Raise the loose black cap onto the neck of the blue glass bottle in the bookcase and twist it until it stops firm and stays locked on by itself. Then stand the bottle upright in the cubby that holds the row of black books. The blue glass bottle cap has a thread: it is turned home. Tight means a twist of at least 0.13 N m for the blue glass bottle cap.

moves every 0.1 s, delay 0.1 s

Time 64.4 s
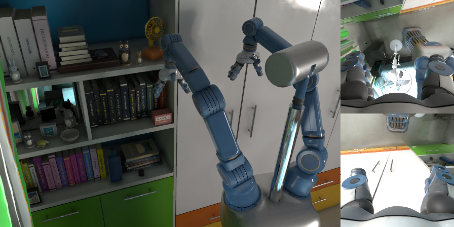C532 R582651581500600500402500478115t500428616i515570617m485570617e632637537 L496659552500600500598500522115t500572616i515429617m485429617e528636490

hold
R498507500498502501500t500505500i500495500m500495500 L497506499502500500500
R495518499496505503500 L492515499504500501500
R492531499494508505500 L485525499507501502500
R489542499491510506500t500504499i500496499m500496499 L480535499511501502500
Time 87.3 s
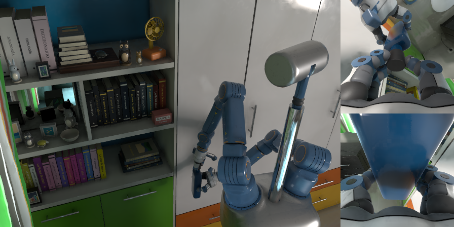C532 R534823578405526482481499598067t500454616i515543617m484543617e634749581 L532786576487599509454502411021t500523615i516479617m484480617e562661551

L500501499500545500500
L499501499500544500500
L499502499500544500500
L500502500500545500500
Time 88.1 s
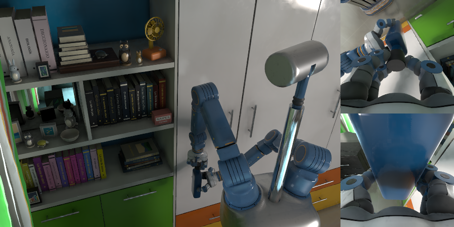C532 R534823578405526482481499598067t500454616i515543617m485543617e634748581 L532786577506599515403503525021t500523615i516479617m484480617e531659543

L500502500500544500500
L500502500500545500500e475509493
L500501499500545500500e469512491
L500502499500543500500e469515491
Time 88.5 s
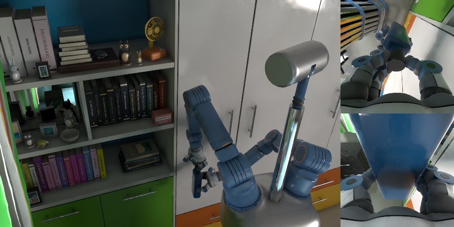C532 R534823578405526482481499598067t500454616i515543617m485543617e635749581 L532786577514599509433503575021t500523615i516479617m484480617e523662540

L500502499500536500500e473515492
L500502499500530500500i496514492m505511494e477515492
L501501499500527500500e479515493
L500502499500526500500e481515494
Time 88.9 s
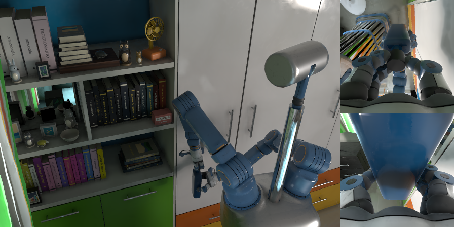C532 R534823578405526482482499598067t500454616i515543617m485543617e635749581 L532786577516599499487503599021t500523615i515479617m484480616e511667537

L500502499500526499500e482516495
L501501499500524499500t500487494i500516492m509510495e483516495
L501501499500516500500t500488494i503517491m512510494
Li505518491m515509495
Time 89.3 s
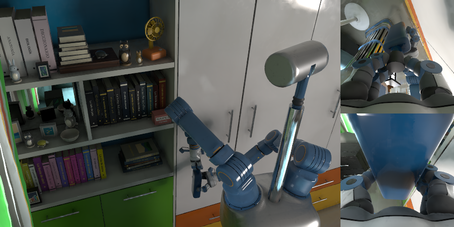C532 R534822578405526484483499598067t500454616i515543617m485543617e635749581 L532786578515599495520502598021t500522614i509476617m477482616e504674534

L501501498
hold
Lt500491496i503514493m512508496
Lt500497499i501505498m502503499e496504498
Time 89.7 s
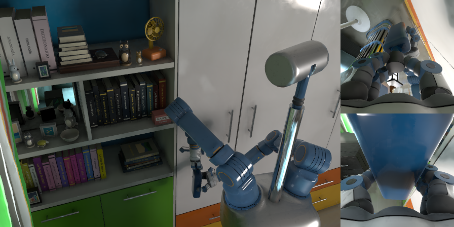C532 R534823578405526484483499599067t500453616i515543617m485543617e636749580 L532786578515599494522502598020t500522614i510477617m477482616e503674534

L501500498t500501500i499500500m500499500
Lt500502500i500499500
Lt500502500i500498500m502498500
Lt500503500i500498500m502497500
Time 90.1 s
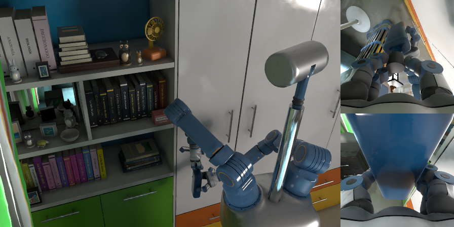C532 R534822578405526483482499598067t500454616i516543617m486543617e635749581 L532786577515599494523502597024t500524614i509475618m475481616e502675533

L500499499t500506501i501495500m502491501
L500494499t500514501i503488500m507482501e494501494
L501487499t500521501i504485500m507479501e491500490
L500481499t500521501i504482500m507479501e493496488
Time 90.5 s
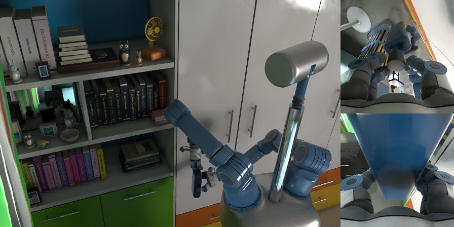C532 R534822578405526482481499598067t500454616i516543617m486543617e635748581 L532784577515599494524503597040t500532615i511468618m479471617e501675532

L499478499500498500500t500520500i503481499m504480500e498491488
Rm500479495 L499485499500488502500t500518500i502481500m502480500e503488492
L498494499499477503500m501485500e507488498
L496498499499467504500
